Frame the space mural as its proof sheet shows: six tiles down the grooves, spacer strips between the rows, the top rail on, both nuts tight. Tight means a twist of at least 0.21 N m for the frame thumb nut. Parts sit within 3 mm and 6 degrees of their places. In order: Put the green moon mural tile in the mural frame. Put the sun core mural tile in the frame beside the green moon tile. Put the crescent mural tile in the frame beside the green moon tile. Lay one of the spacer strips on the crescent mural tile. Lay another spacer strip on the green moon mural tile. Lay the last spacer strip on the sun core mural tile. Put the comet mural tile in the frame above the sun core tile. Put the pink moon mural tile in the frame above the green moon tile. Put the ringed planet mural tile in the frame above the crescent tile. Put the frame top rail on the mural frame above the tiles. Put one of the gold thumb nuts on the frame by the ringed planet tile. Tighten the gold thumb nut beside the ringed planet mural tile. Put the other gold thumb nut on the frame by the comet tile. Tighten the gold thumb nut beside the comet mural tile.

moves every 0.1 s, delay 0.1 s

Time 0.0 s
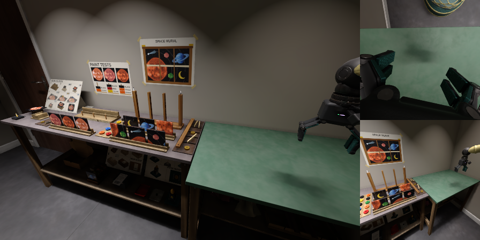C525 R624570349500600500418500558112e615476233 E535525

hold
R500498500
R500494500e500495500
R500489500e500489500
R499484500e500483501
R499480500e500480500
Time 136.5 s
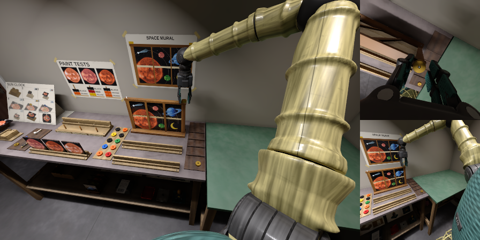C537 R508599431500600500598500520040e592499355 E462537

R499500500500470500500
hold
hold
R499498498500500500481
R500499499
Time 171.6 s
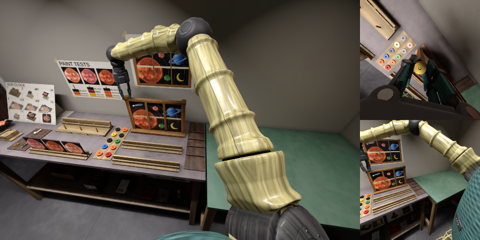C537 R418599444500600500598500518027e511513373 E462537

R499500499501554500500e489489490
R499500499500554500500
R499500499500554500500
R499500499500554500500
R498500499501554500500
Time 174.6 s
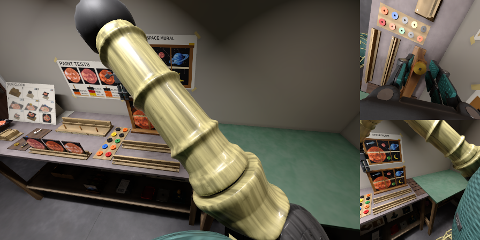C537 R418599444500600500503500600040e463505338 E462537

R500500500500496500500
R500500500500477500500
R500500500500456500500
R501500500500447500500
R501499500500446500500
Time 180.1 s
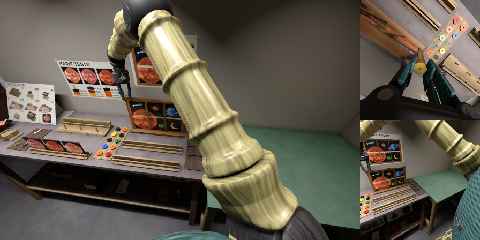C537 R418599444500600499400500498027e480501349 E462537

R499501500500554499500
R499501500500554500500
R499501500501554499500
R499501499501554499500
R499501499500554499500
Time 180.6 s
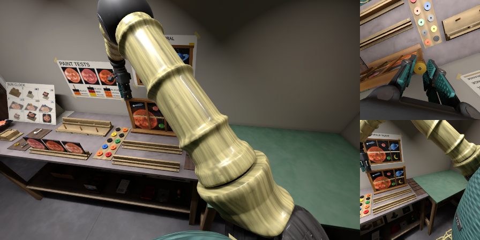C537 R418600444500600500447500585027e468503341 E462537

R499501499500550500500
R499501499500531500500
hold
R499501499500501500500
hold
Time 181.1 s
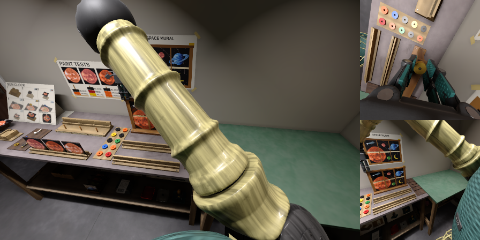C537 R418600444500600500503500600027e463505338 E462537

R499501499500500500513
hold
hold
hold
R501499500500496500500
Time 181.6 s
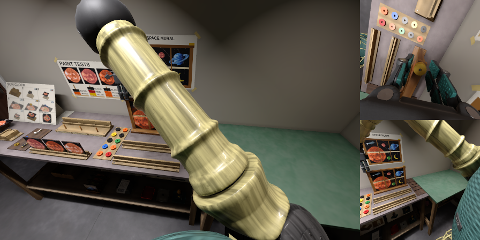C537 R417600444500600500503500600040e463505338 E462537

R500499500500477500500
R500500500500456500500
R501500500500447500500
R501499500500446500500
R500499500500446500500
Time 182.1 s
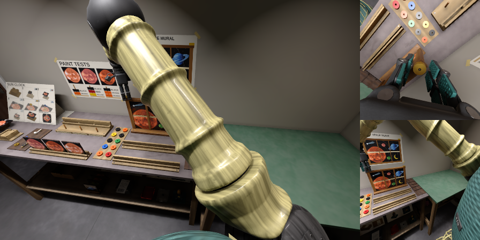C537 R418600444500600500442500581040e471502343 E462537

R499499499500446500500
R499500499500446500500
R500500500500446500500
R501499500500446500500
R500499500499446500500
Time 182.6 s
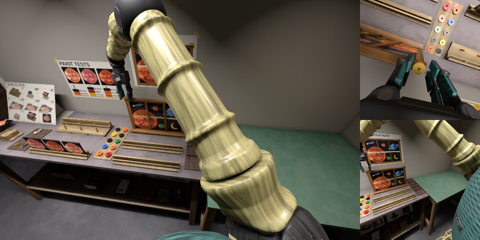C537 R418600444500600500400500491040e483501351 E462537

R500499499499446500500
R500500500500447500500
R500500500500446500500
R500500499500446500500
R500500500500446500500
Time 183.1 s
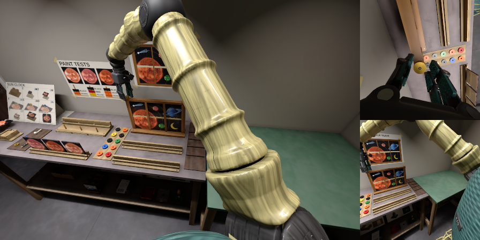C537 R418600444501600500457500410040e494502359 E462537

R500500500500446500500
R500500500499447500500
R500500499499446500500
R499499500500446500500
R500499500500446500500e519512515
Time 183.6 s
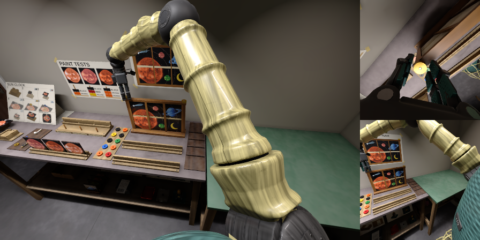C537 R418600444500600500555500416040e504507367 E462537

R500500499500446500500
R500501500499447500500
R500500500499446500500
R500500499500446500500
R500499499500447500500
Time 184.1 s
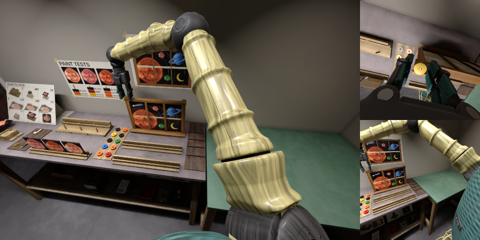C537 R418600444501600500600499504040e512514374 E462537

R500499500500450500500
R500500500500469500500
R500500499500489500500
hold
R499499499500500500478
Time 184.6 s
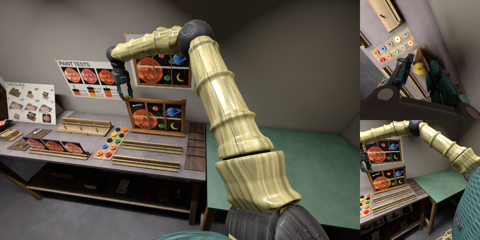C537 R418600444500600500581500559040e514516376 E462537

hold
hold
hold
R499500500500504500500
R499500500500523501500e498498498
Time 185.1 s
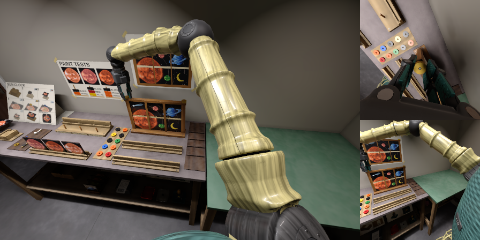C537 R418600444500600500581499559027e514516376 E462537

R499500500500544501500
R499500500500553500500
R499500500500555500500
R499500499501554500500
R499501500501554500500
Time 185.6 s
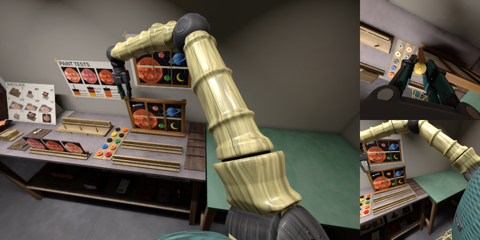C537 R418599444500600499597500478027e509510371 E462537

R499501500500554500500e487490489
R499501500500554500500
R499501500501554500500
R498501499501554500500
R498501499500554500500
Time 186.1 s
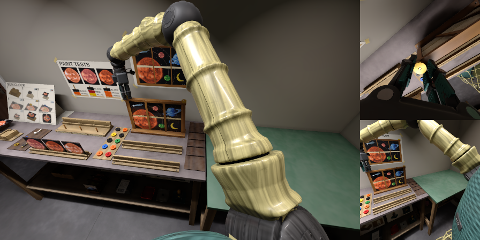C537 R418600444500600500530500405027e500505364 E462537

R498501500500554499500
R498501500500554499500
R499501500500554500500e482494486
R499501499501554500500
R499501499501554500500
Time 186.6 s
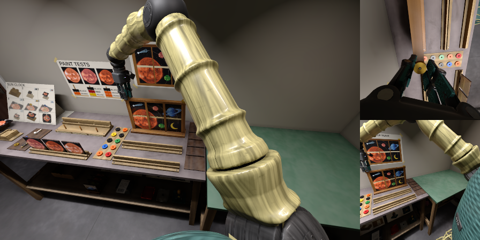C537 R418600444500600500434500425027e490501356 E462537

R498501499500555499500
R498501499500555499500
R499501499500553500500
R499501499500553500500
R499501499500554499500
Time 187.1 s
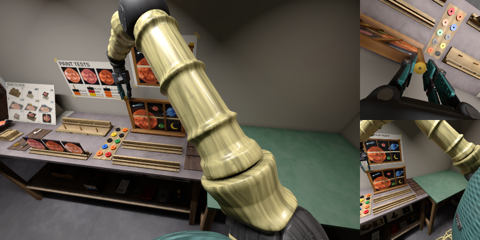C537 R418600444500600500400500508027e480501349 E462537

R499501499500554499500
R499501499500554499500
R499501499500555499500
R499501499500554499500
R499501499500550500500
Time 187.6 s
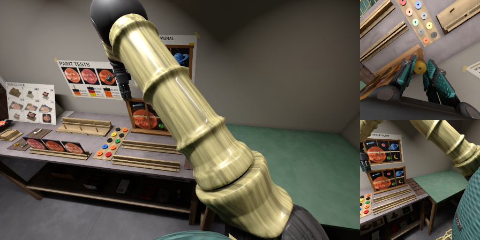C537 R418600444500600500465500594027e466504340 E462537

R499501499500531500500
R499501499500511500500
hold
hold
R499501499500515500500
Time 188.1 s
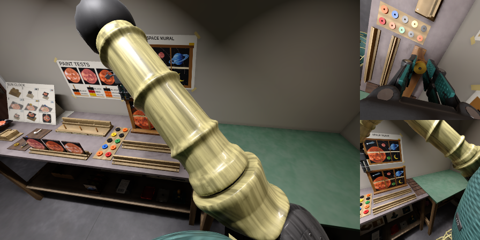C537 R418600444500600500502500600026e463505338 E462537

R499501499500526500500
R498501499500519500500
hold
hold
R499501499500502500514
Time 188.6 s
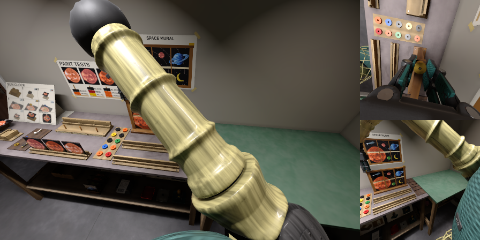C537 R418600444500600500525500597027e460507337 E462537

hold
hold
hold
R500497499
R500485499
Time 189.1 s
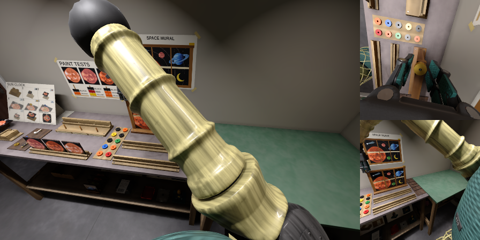C537 R417600444500600500527500596041e460507337 E462537

R500472497
R499464487
R497463475500500500516
R495468464e503472468
R494476457500500500529e511467469
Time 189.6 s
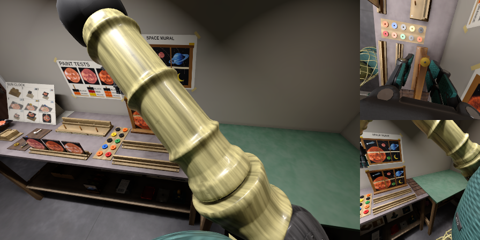C537 R417586438500600500527500596042e461499329 E462537

R493481455e519465473
R494482456499500500511e520468475
R495486463e517475480
R495489471e517481488
R497494484e512489496
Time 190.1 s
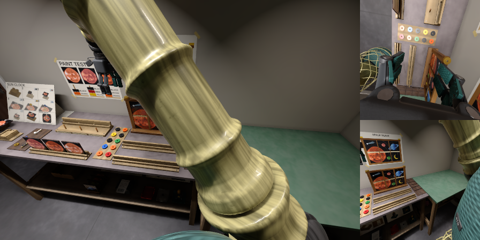C537 R414575416500600501527499596080e469482314 E462537

Re505497500
hold
hold
hold
hold
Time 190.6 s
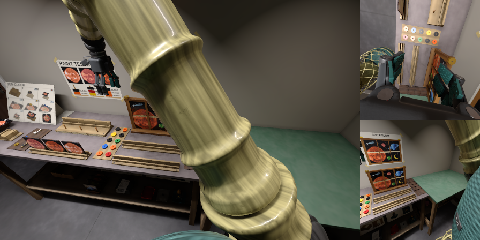C537 R413574412500600500527500596080e473479313 E462537

hold
hold
hold
hold
hold
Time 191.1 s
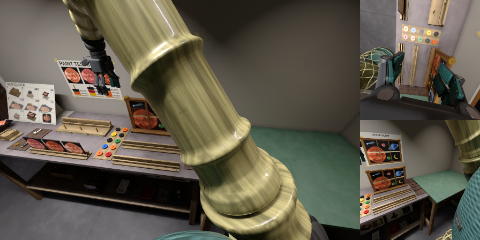C537 R413574412500600500527500596080e473479313 E462537

hold
hold
hold
hold
hold
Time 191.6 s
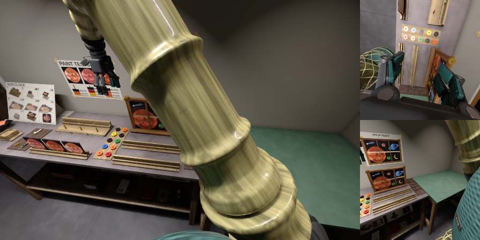C537 R413574412500600500527500596080e472479313 E462537

done
